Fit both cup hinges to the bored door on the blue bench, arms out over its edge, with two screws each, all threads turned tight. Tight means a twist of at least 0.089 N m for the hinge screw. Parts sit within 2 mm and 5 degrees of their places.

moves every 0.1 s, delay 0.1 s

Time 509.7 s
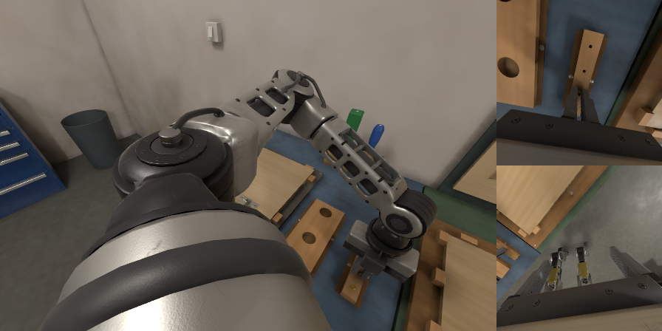C539 R592568214500600500531500405110e588523142 L565621298500600500577500436008e520537346 E572539

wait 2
L499493500
L499485500
L499475501
L496470504
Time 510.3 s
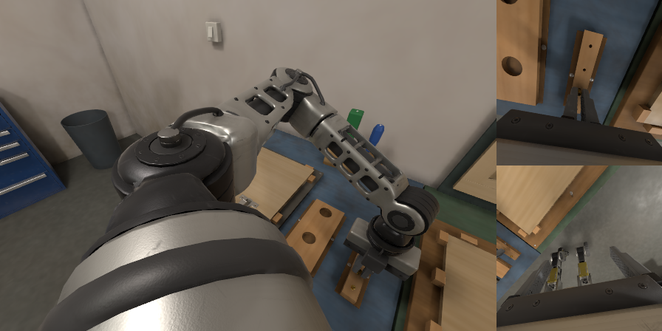C539 R592568214500600500531500405110e588523142 L564618298500600500577500436008e519535347 E572539

L482477515
L469488526
L461496533
L459499534
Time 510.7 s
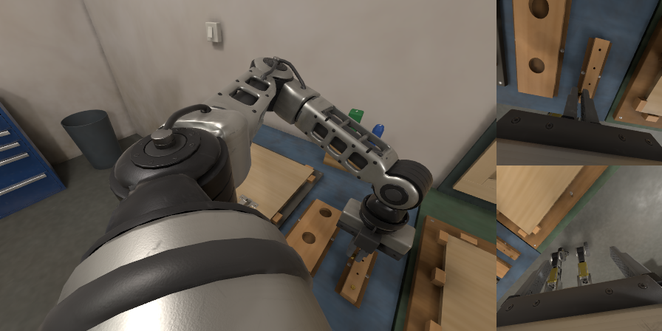C539 R592568214500600500531500405110e588523142 L555608306500600500577500436008e501532353 E572539

L459500534
L459500534
L459500535
L458500535
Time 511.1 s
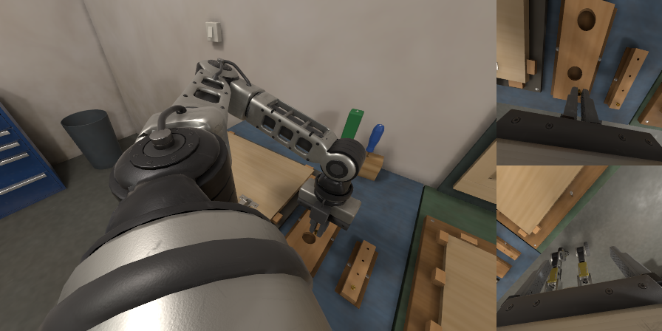C539 R592568214500600500531500405110e588523142 L540608318500600500577500436008e480534354 E572539

L458500535e436509480
L459501535e441511476
L459501534
L458500535
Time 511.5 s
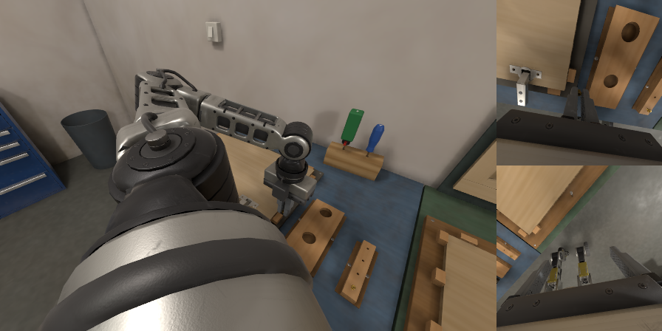C539 R592567214500600500531500405110e588523142 L522608333501600500577499436008e453538346 E572539

L459500535
L460501534
L463504531e474502476
L469508526500500500500e483504482
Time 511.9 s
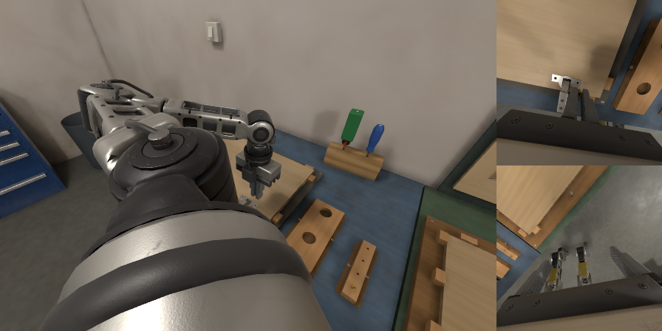C539 R592567214500600500531500405110e588523142 L505608348500600500577500436008e435539334 E572539

L482513515
L494516505
L500511501
hold
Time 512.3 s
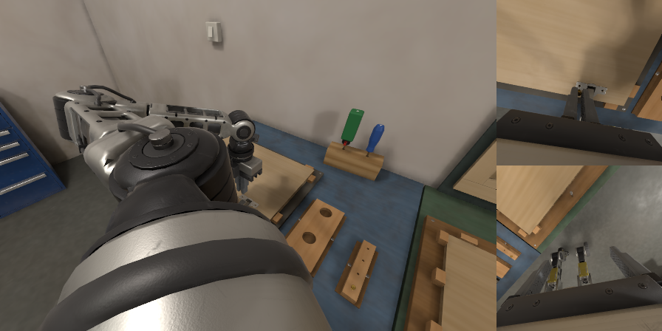C539 R592567214500600500531500405110e588523142 L496613355500600500577500436008e431539329 E572539

L500500500
hold
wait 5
L500502500
L500505500
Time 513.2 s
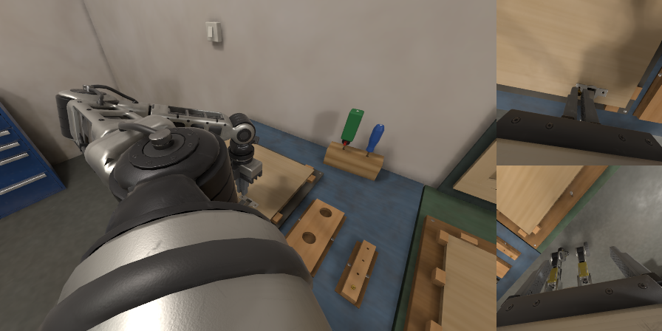C539 R592567214500600500531500405110e588523142 L496614355500600500577500436008e431539330 E572539

L500505500
L501505500
L501504500
L500503500
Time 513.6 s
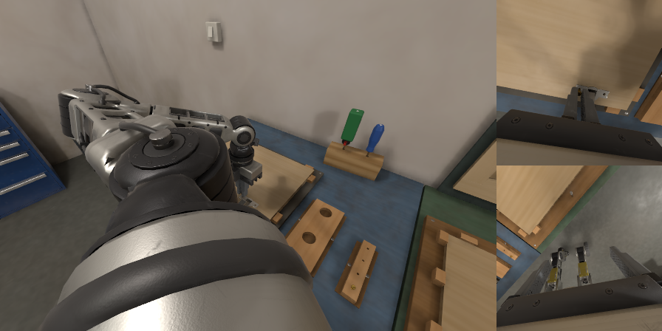C539 R592567214500600500531500405110e588523142 L496616355500600500577500436008e432539330 E572539

L500503500
L500503500
L500502500
hold
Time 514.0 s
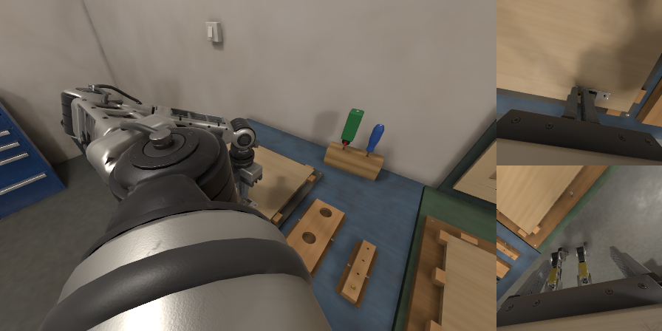C539 R592567214500600500531500405110e588523142 L496617355500600500577500436008e432539331 E572539

L500500500
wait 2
L500500500500500500510
L500500500500500500509
hold
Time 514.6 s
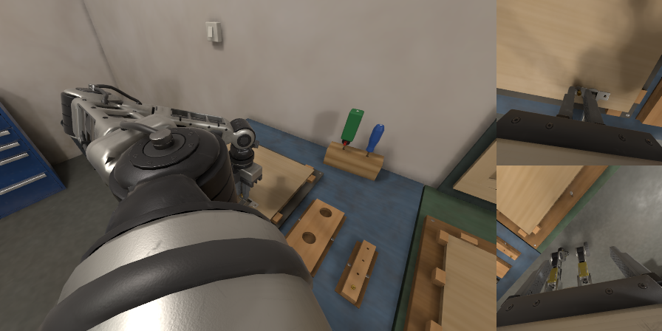C539 R592567214500600500531500405110e588523142 L496617355500600500577500436018e432539331 E572539

hold
L500496500
L500488500
L505483494
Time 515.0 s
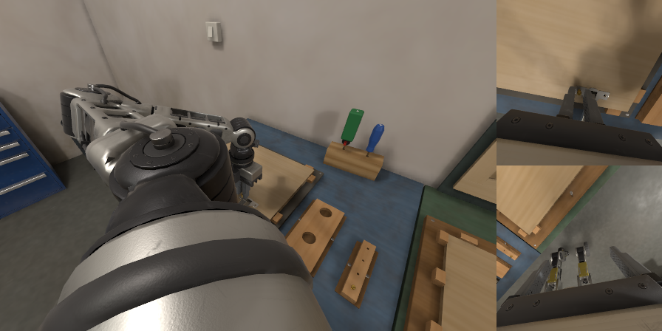C539 R592567214500600500531500405110e588523142 L496616355500600500577500436017e432539331 E572539

L515483485e503503503
L525488475500500500503
L533494466
L537499461
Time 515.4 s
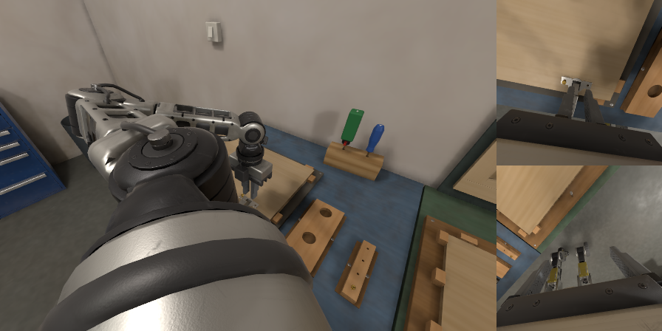C539 R592567214500600500531500405110e588523142 L504610347500600500577500436020e434540332 E572539

L538500459e538497529
L539500459e546497530
L539500460e554495529
L538500460500499500503
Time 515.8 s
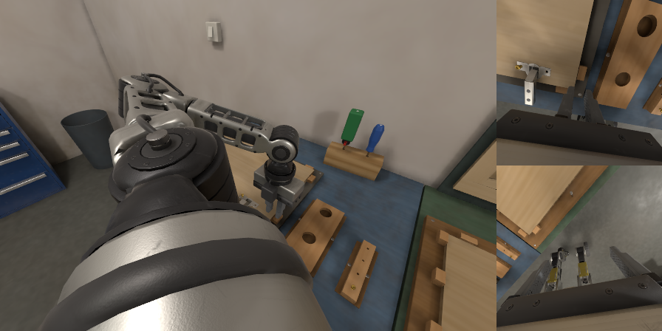C539 R592567214500600500531500405110e588523142 L520610330500600500577500436020e449538344 E572539

L538500460
L539500459
L539500459
L539500459499500500503e575491498
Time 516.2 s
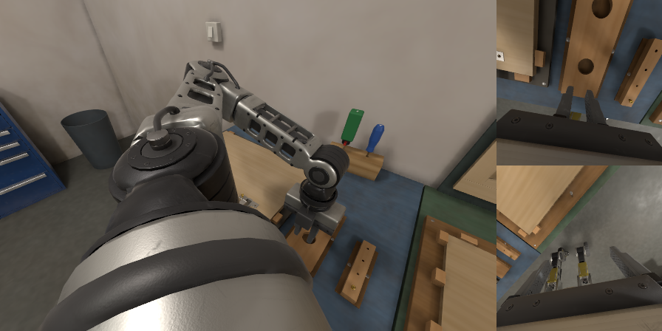C539 R592567214500600500531500405110e588523142 L537610313500600501577501436023e478534354 E572539

L539499459e572492491
L538500461e566494485
L535502463
L527507472
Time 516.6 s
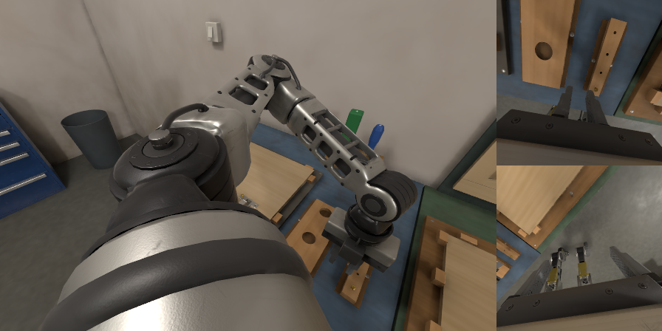C539 R592568214500600500531500405110e588523142 L553611296499600500577500436026e509531351 E572539

L513514485
L504514496
hold
hold
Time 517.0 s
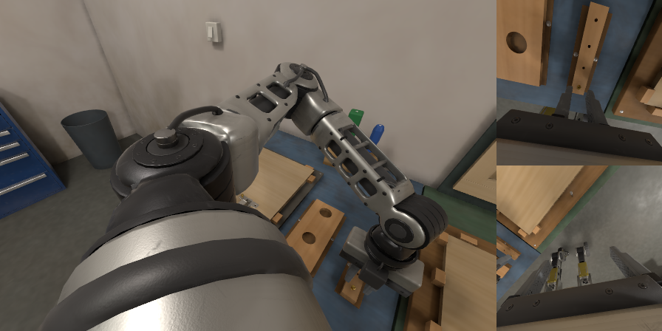C539 R592568214500600500531500405110e588523142 L558615290500600500577500436026e521533346 E572539

hold
hold
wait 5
L500506500
L499511500
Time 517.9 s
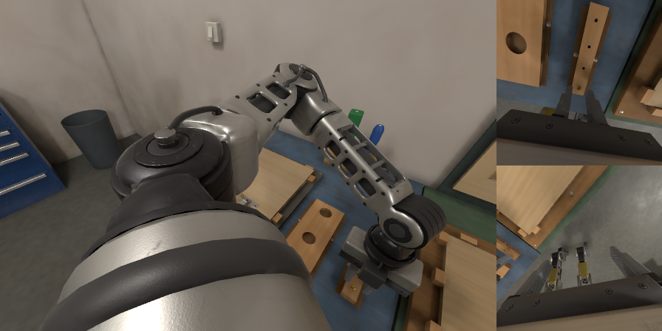C539 R592568214500600500531500405110e588523142 L558615291500600500577500436026e521534346 E572539

L499513500
L500510500
L500507499
L500504500
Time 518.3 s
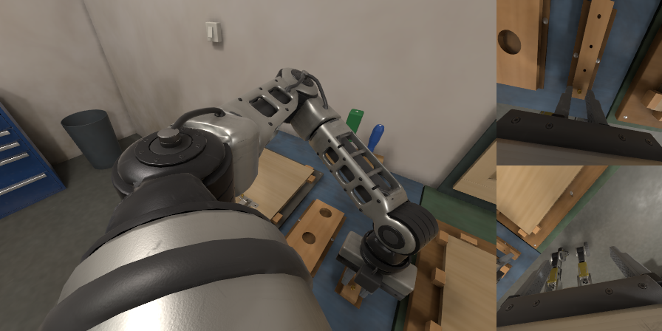C539 R592568214500600500531500405110e588523142 L558620291500600500577500436026e521536346 E572539

L500502500
hold
L500500500500501500474
hold
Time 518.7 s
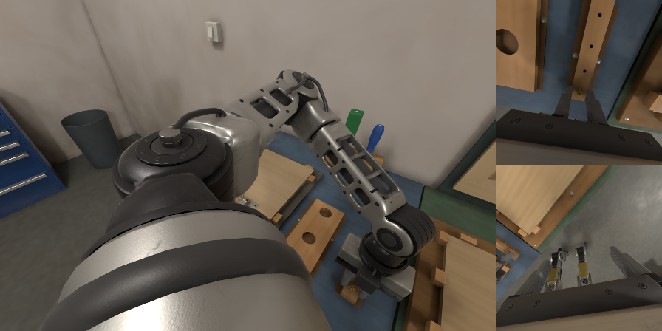C539 R592568214500600500531500405110e588523142 L558621290500600500577500436026e522537345 E572539

hold
hold
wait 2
L500493500
L499485501
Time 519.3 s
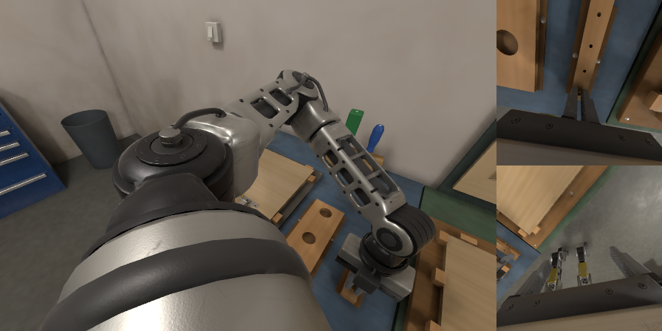C539 R592568214500600500531500405110e588523142 L558620291500600500577500436008e521536346 E572539

L494478506
L487477514
L476484526e460489516
L467494536
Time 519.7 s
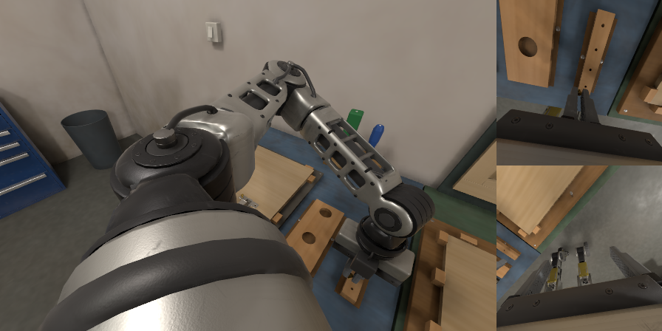C539 R592568214500600500531500405110e588523142 L554612295500600500576500435008e516533348 E572539

L463500541
L462501541
L462501541
L462500541501499500500
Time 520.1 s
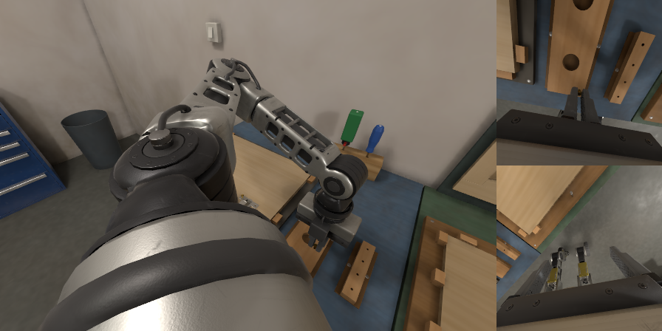C539 R592568214500600500531500405110e588524142 L537612314500600499576499436008e481534354 E572539

L462500541e427511486
L462500541e432512479
L462500541e438514473
L462500541e446510471
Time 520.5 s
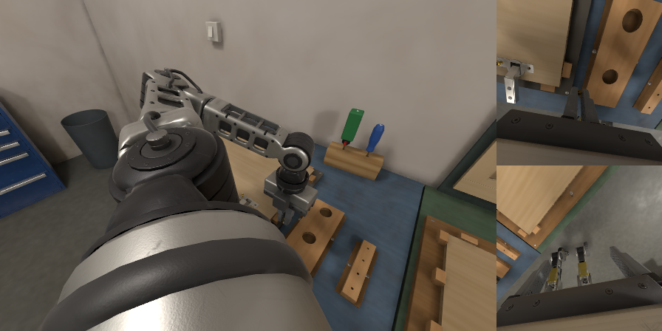C539 R592567214500600500531500405110e588523142 L522611329500600500577500436008e458537349 E572539

L464501540e456507472
L467501536
L478506524
L488510513
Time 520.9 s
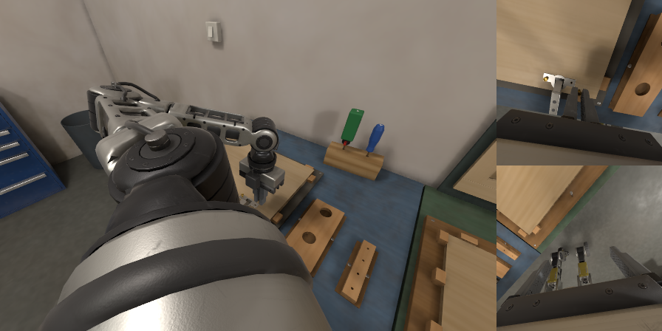C539 R592567214500600500531500405110e588523142 L508611345500600500577500436008e439540337 E572539

L496508505
hold
hold
hold
hold
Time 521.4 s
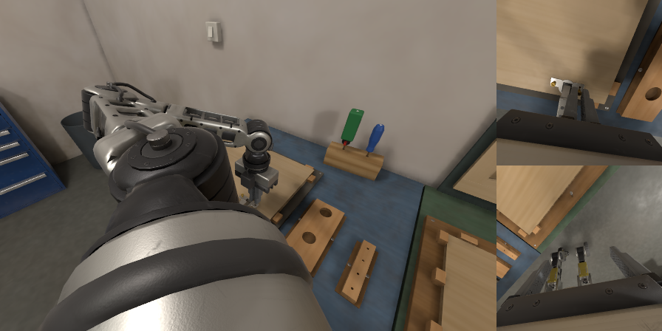C539 R592567214500600500531500405110e588523142 L506614347500600500577500436008e437540335 E572539

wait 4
L500503501
L501505501
L501505500
L500504499
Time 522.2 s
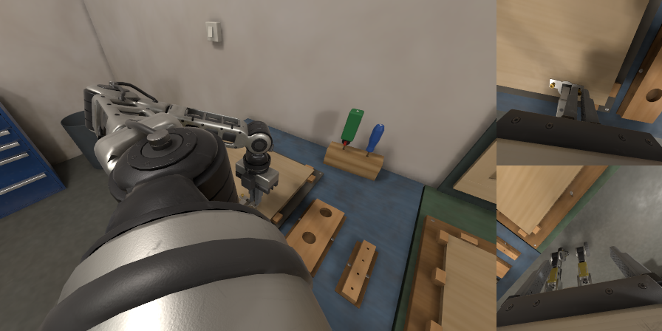C539 R592567214500600500531500405110e588523142 L506615347500600500577500436008e438540336 E572539

L499504500
L500504500
L500504500
L500503500
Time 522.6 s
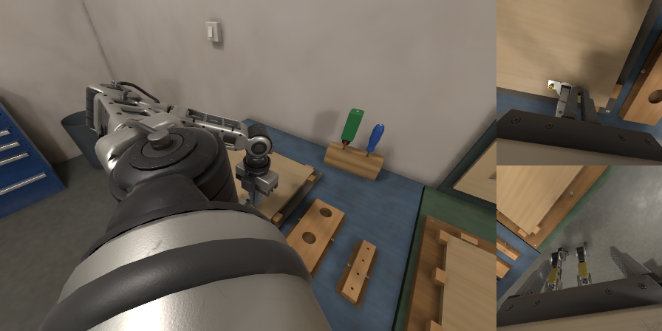C539 R592567214500600500531500405110e588523142 L506617347500600500577500436008e438539336 E572539

hold
hold
hold
L500500501500500500510
L500500501500500500509
